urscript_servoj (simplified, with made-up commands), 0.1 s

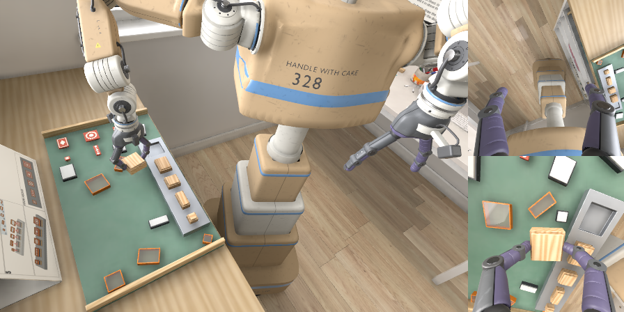R joints 64 111 -110 127 -48 -18 -33, 91 -512 80, 0 0 -100, -66 75 0, 48, tips 0 -31 146, 0 34 146. L joints 135 -5 -107 85 -73 46 -90, 345 37 386, 0 0 -100, 0 -100 0, 126, tips 0 75 146, 0 -74 147. Torso joints 621. Base. Camera 670 -359 767, -66 17 -74, 10 98 15
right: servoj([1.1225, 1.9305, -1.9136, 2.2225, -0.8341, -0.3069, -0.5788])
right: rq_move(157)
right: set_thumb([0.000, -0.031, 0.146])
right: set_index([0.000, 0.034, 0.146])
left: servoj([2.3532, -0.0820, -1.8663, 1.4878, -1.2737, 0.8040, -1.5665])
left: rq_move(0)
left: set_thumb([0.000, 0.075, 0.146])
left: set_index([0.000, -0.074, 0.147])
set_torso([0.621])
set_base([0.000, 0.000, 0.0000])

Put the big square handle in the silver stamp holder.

right: servoj([1.1238, 2.0469, -2.0769, 2.3341, -0.7049, -0.4053, -0.5746])
right: rq_move(187)
right: set_thumb([0.000, -0.006, 0.137])
right: set_index([0.000, -0.007, 0.130])
left: servoj([2.3530, -0.0815, -1.8651, 1.4895, -1.2733, 0.8024, -1.5649])
